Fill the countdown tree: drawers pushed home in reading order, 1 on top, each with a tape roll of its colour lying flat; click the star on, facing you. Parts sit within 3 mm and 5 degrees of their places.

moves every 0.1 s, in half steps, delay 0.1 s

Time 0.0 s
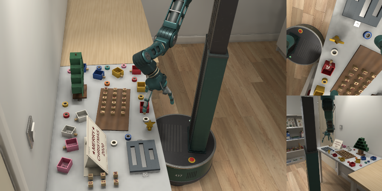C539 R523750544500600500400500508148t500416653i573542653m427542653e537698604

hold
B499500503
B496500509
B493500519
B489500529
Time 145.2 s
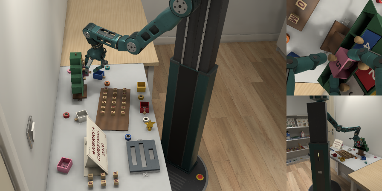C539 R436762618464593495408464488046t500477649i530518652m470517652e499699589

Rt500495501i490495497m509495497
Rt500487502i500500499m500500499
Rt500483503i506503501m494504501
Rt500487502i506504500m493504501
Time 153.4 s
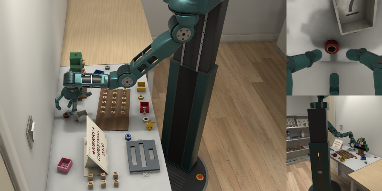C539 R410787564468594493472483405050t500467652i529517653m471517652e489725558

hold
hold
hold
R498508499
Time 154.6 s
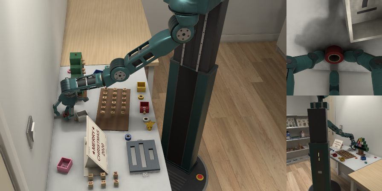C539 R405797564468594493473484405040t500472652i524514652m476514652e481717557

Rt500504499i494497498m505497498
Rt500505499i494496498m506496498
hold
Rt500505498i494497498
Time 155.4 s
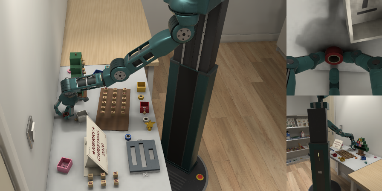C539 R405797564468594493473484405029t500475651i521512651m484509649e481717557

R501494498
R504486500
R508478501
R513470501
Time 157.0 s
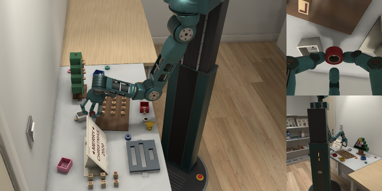C539 R445780549469594489487484402028t500475651i521512651m485509649e519743556

hold
hold
hold
R500492500e500492500
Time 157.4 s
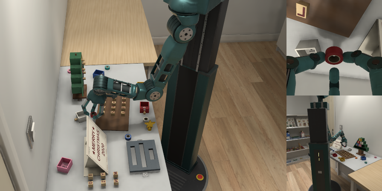C539 R445780549470595489487484402028t500475651i521512651m485509649e521744556

R500478500e500480500
R500464500e500466500
R500454500e500458500
R500446500e498456499
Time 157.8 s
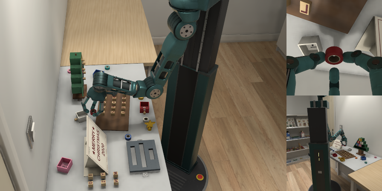C539 R445775549469595489487484402028t500475651i521512651m485509649e520740556

R501452498e498458499
R501458498e500458500
R500460500e502458501
R500458500e500458500
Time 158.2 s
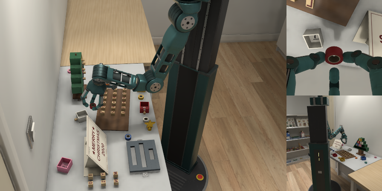C539 R445764549469595489487484402028t500475651i521512651m485509649e520731555

R500460500e502460501
R500458500e500460500
R500460500e502460501
R500464500e502460501
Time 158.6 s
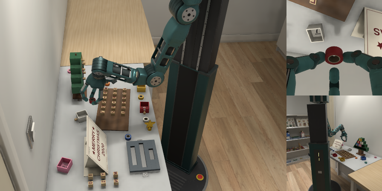C539 R445755549470595489487484402028t500475651i521512651m485509649e520722555

R500472500e505460502
R500484500e504474502
hold
hold
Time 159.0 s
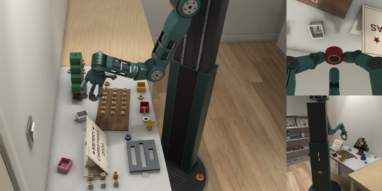C539 R445750549470595488487484402028t500475651i521512651m485509649e520714556

hold
hold
B498500498
Rt500505499i492497497 B492500490
B481500478
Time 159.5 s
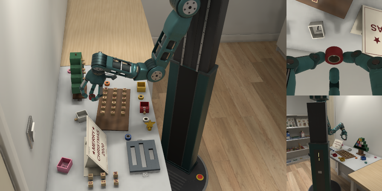C539 R445751549470595489487484402028t500475651i521512651m485509649e520714556

R502498505 B469501467
R505496510 B459501460
B451501450
Ri493497498 B445502441
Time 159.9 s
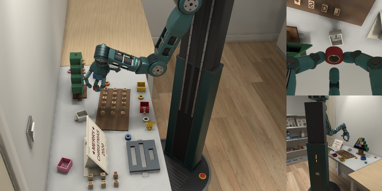C539 R449751572469595493475484404028t500475652i521512651m485509649e525714570

R504498501 B441502434
B441502432
B444502434
B448502437
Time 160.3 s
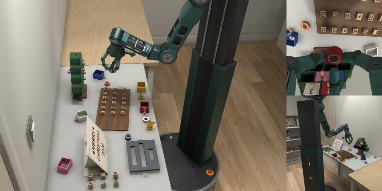C539 R467750614468595499457484411028t500475652i521512652m485509649e540714596

B455501445
B464500456
B475500469
R493502492 B486499482
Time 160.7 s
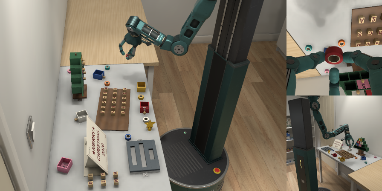C539 R487750644467594504442483420028t500475652i521512652m485509649e556714614

hold
hold
hold
hold
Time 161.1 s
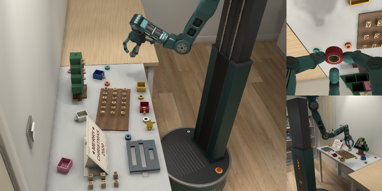C539 R490750648468595505440484421028t500475652i521512652m485509649e559714616

hold
hold
hold
Ri493497497
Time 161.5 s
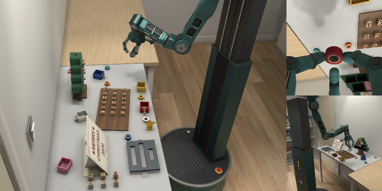C539 R491750648468595505440484422028t500475652i521512652m485509649e559714617

hold
hold
R505504485500496500500 B500500500
R509510467500492500500
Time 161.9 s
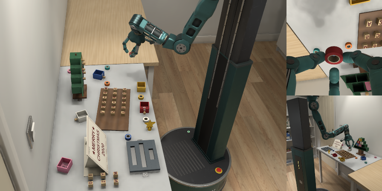C539 R490750648468595505440484422028t500474652i521512652m485509649e559714617

R511516449500490500500
R513520434500488500500
R518526416500482500500
R520530403500478498500
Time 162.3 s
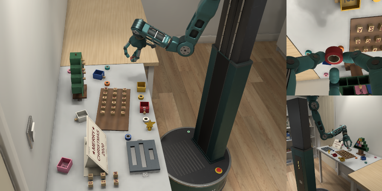C539 R493754638468595503446484418028t500474652i521512652m485509649e564716613

R524530397500476498500
R528530395500476498500
R530532395500474496500
R532534394499474494500
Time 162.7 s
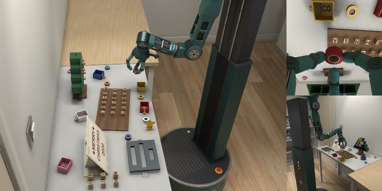C539 R497760617469595499460486409028t500474652i521512652m485509649e572717608

R536534396499472490500
R542536401501472490500
R546536419499470494500
R548536437496470500500
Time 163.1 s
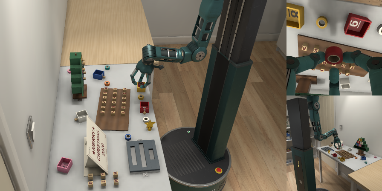C539 R504766597474596495476488404028t500474652i521512652m485509649e576718606

R540530460493476509500
R528526477491482513500
R509526491
R496524496
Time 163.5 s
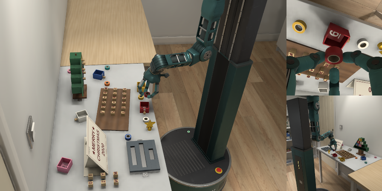C539 R513774584473596488495486401028t500474652i521512652m485509649e585719609

R494516497
R498506498
hold
hold
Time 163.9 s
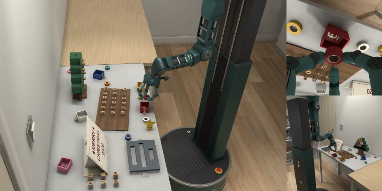C539 R513778583471595485498484401028t500474652i521512652m485509649e585719609

hold
hold
hold
R498500498
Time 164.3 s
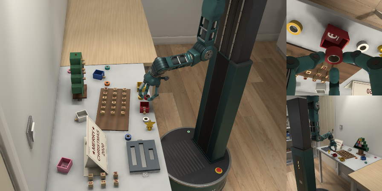C539 R514778584471595485498484401028t500474652i521512652m485509649e585719609

hold
hold
hold
R496516496502498502500
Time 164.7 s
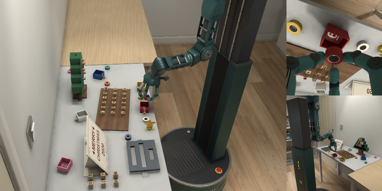C539 R513778583471595485498484401028t500474652i521512652m485509649e585719609

R493532495504498504500
R491536493
R489534495
R492526497
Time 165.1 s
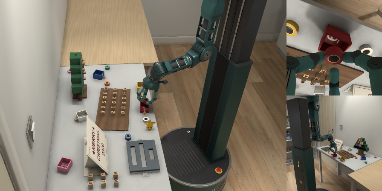C539 R512784582470595487499486401028t500474652i521512652m485509649e584719608

R494518499
R496510498
Rt500505498i495498498
Rt500502499i498499499
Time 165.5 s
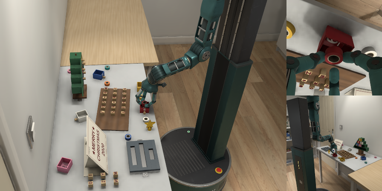C539 R510788582470595487499486401028t500474652i521512652m485509649e582718607

Rt500499500i501500500
Rt500498500m499501500
Rt500498500i501501500m498501500
Rt500498500i502501500m497502500
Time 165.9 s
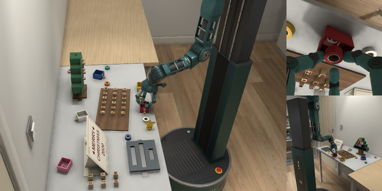C539 R510787582470595487499486401031t500472652i522513652m484509649e582718607

Rt500495500i505503500m493504501
Ri505503500m491505502
Ri504503500m492505502
Rm494503502
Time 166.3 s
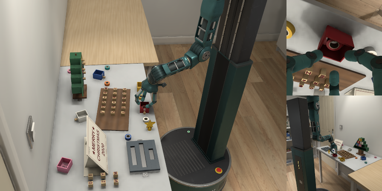C539 R510787582470595487499486401044t500468652i527515652m476514651e582718607

Rm496502501
hold
hold
R502484500500506500500t500494500i505503500m494503500
R502470502500514500500t500490500i509505500m491505500
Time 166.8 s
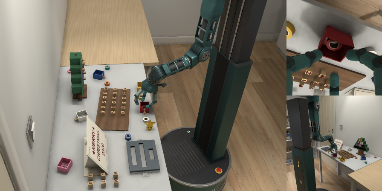C539 R511787582470595487499486401049t500467652i528516652m472516652e582718607

R502472502498524500500
R502480502496532500500
R502490502498534500500
R500496504498536500500
